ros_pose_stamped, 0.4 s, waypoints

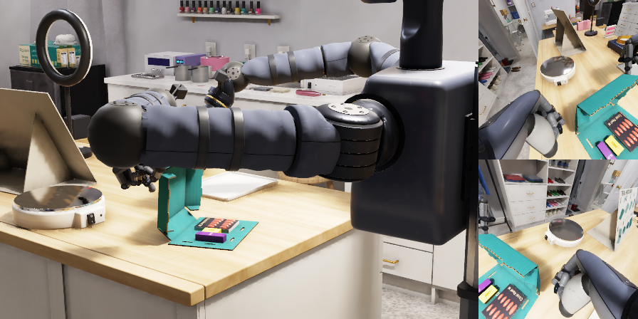R 639 -90 127, -28 31 -91, 85 52 -9, 0, tips 21 44 80, 18 48 125, 6 43 74, -10 40 67, -22 39 60. L 552 142 129, -3 -41 -91, -99 -13 9, 0, tips 21 -44 80, 18 -47 124, 6 -43 74, -10 -40 66, -22 -39 60. Base. Camera -500 1237 538, 59 -78 -23, -80 -60 -2
right_pose: {position: {x: 0.6390, y: -0.0899, z: 0.1266}, orientation: {x: -0.486, y: -0.848, z: -0.065, w: 0.202}}
right_gripper: {position: 0.0000}
right_thumb: {thumb_x: 0.0212, thumb_y: 0.0438, thumb_z: 0.0803}
right_index: {index_x: 0.0175, index_y: 0.0478, index_z: 0.1246}
right_middle: {middle_x: 0.0061, middle_y: 0.0433, middle_z: 0.0741}
right_ring: {ring_x: -0.0100, ring_y: 0.0398, ring_z: 0.0666}
right_little: {little_x: -0.0221, little_y: 0.0388, little_z: 0.0596}
left_pose: {position: {x: 0.5523, y: 0.1423, z: 0.1288}, orientation: {x: 0.741, y: -0.637, z: 0.127, w: 0.170}}
left_gripper: {position: 0.0000}
left_thumb: {thumb_x: 0.0212, thumb_y: -0.0440, thumb_z: 0.0802}
left_index: {index_x: 0.0177, index_y: -0.0475, index_z: 0.1245}
left_middle: {middle_x: 0.0063, middle_y: -0.0434, middle_z: 0.0745}
left_ring: {ring_x: -0.0101, ring_y: -0.0403, ring_z: 0.0661}
left_little: {little_x: -0.0222, little_y: -0.0389, little_z: 0.0597}
base: {forward: 0.0000, left: 0.0000, turn_left: 0.000}

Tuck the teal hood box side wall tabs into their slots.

right_pose: {position: {x: 0.6054, y: -0.0772, z: 0.1256}, orientation: {x: -0.486, y: -0.848, z: -0.065, w: 0.202}}
right_thumb: {thumb_x: 0.0214, thumb_y: 0.0446, thumb_z: 0.0810}
right_index: {index_x: 0.0170, index_y: 0.0484, index_z: 0.1247}
right_middle: {middle_x: 0.0066, middle_y: 0.0435, middle_z: 0.0741}
right_ring: {ring_x: -0.0100, ring_y: 0.0398, ring_z: 0.0667}
right_little: {little_x: -0.0218, little_y: 0.0386, little_z: 0.0601}
left_pose: {position: {x: 0.5365, y: 0.1116, z: 0.1241}, orientation: {x: 0.742, y: -0.637, z: 0.126, w: 0.170}}
left_thumb: {thumb_x: 0.0209, thumb_y: -0.0443, thumb_z: 0.0802}
left_index: {index_x: 0.0173, index_y: -0.0474, index_z: 0.1242}
left_middle: {middle_x: 0.0060, middle_y: -0.0437, middle_z: 0.0739}
left_ring: {ring_x: -0.0102, ring_y: -0.0403, ring_z: 0.0664}
left_little: {little_x: -0.0222, little_y: -0.0386, little_z: 0.0599}
